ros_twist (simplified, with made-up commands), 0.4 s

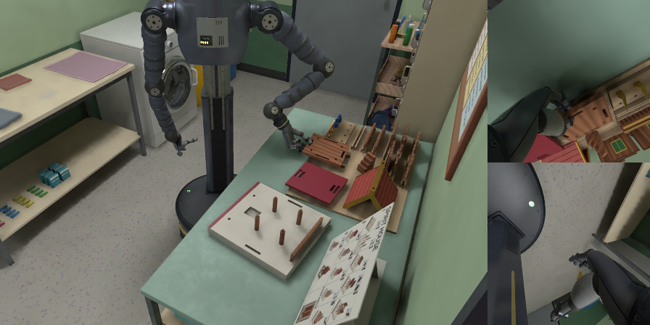R -157 -172 558, -63 68 -39, -27 -65 -71, 96, tips 15 -12 123, 21 106 124, 4 106 125, -13 107 122, -28 104 102. L 285 413 879, 34 93 -15, 5 14 99, 4, tips 15 -46 122, 23 -64 125, 6 -65 124, -10 -42 56, -22 -42 51. Base. Camera 1607 81 1821, -78 3 -62, 2 100 1

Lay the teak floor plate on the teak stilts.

right_twist: {linear: {x: 0.000, y: 0.000, z: 0.000}, angular: {x: 0.00, y: 0.00, z: 0.00}}
right_gripper: {position: 0.096}
right_thumb: {thumb_x: 0.000, thumb_y: 0.000, thumb_z: 0.000}
right_index: {index_x: 0.000, index_y: 0.000, index_z: 0.000}
right_middle: {middle_x: 0.000, middle_y: 0.000, middle_z: 0.000}
right_ring: {ring_x: 0.000, ring_y: 0.000, ring_z: 0.000}
right_little: {little_x: 0.000, little_y: 0.000, little_z: 0.000}
left_twist: {linear: {x: 0.000, y: 0.000, z: 0.060}, angular: {x: 0.00, y: 0.00, z: 0.00}}
left_gripper: {position: 0.000}
left_thumb: {thumb_x: 0.000, thumb_y: 0.000, thumb_z: 0.000}
left_index: {index_x: 0.000, index_y: 0.000, index_z: 0.000}
left_middle: {middle_x: 0.000, middle_y: 0.000, middle_z: 0.000}
left_ring: {ring_x: 0.000, ring_y: 0.000, ring_z: 0.000}
left_little: {little_x: 0.000, little_y: 0.000, little_z: 0.000}
cmd_vel: {linear: {x: 0.000, y: 0.000}, angular: {z: 0.000}}
